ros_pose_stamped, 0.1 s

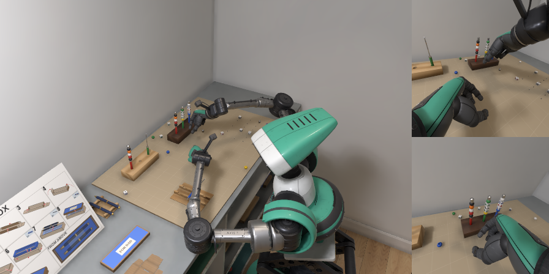R 585 -318 112, 39 27 -88, 57 -82 0, 12, tips 15 28 124, 16 65 125, 6 43 74, -10 40 66, -21 39 60. L 478 -188 67, -32 -62 -72, -89 46 -1, 11, tips 15 -28 125, 15 -66 125, 7 -43 74, -10 -40 66, -21 -39 59. Base. Camera 158 1044 1092, 21 -78 -58, -97 -26 1
right_pose: {position: {x: 0.5855, y: -0.3175, z: 0.1118}, orientation: {x: -0.926, y: -0.289, z: -0.233, w: 0.073}}
right_gripper: {position: 0.0116}
right_thumb: {thumb_x: 0.0152, thumb_y: 0.0278, thumb_z: 0.1245}
right_index: {index_x: 0.0156, index_y: 0.0655, index_z: 0.1255}
right_middle: {middle_x: 0.0064, middle_y: 0.0434, middle_z: 0.0745}
right_ring: {ring_x: -0.0098, ring_y: 0.0402, ring_z: 0.0664}
right_little: {little_x: -0.0213, little_y: 0.0390, little_z: 0.0601}
left_pose: {position: {x: 0.4780, y: -0.1880, z: 0.0668}, orientation: {x: 0.478, y: -0.794, z: 0.198, w: 0.320}}
left_gripper: {position: 0.0114}
left_thumb: {thumb_x: 0.0148, thumb_y: -0.0280, thumb_z: 0.1246}
left_index: {index_x: 0.0153, index_y: -0.0655, index_z: 0.1255}
left_middle: {middle_x: 0.0066, middle_y: -0.0433, middle_z: 0.0736}
left_ring: {ring_x: -0.0096, ring_y: -0.0404, ring_z: 0.0656}
left_little: {little_x: -0.0212, little_y: -0.0388, little_z: 0.0593}
base: {forward: 0.0000, left: 0.0000, turn_left: 0.000}

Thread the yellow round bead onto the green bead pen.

right_pose: {position: {x: 0.5856, y: -0.3176, z: 0.1123}, orientation: {x: -0.926, y: -0.289, z: -0.234, w: 0.073}}
right_gripper: {position: 0.0118}
right_thumb: {thumb_x: 0.0153, thumb_y: 0.0278, thumb_z: 0.1245}
right_index: {index_x: 0.0154, index_y: 0.0659, index_z: 0.1255}
right_middle: {middle_x: 0.0064, middle_y: 0.0434, middle_z: 0.0747}
right_ring: {ring_x: -0.0103, ring_y: 0.0401, ring_z: 0.0663}
right_little: {little_x: -0.0205, little_y: 0.0387, little_z: 0.0598}
left_pose: {position: {x: 0.4234, y: -0.1883, z: 0.0634}, orientation: {x: 0.426, y: -0.827, z: 0.170, w: 0.325}}
left_gripper: {position: 0.0117}
left_thumb: {thumb_x: 0.0149, thumb_y: -0.0281, thumb_z: 0.1246}
left_index: {index_x: 0.0157, index_y: -0.0653, index_z: 0.1253}
left_middle: {middle_x: 0.0065, middle_y: -0.0434, middle_z: 0.0738}
left_ring: {ring_x: -0.0098, ring_y: -0.0401, ring_z: 0.0652}
left_little: {little_x: -0.0210, little_y: -0.0387, little_z: 0.0594}
base: {forward: -0.0001, left: 0.0000, turn_left: 0.000}
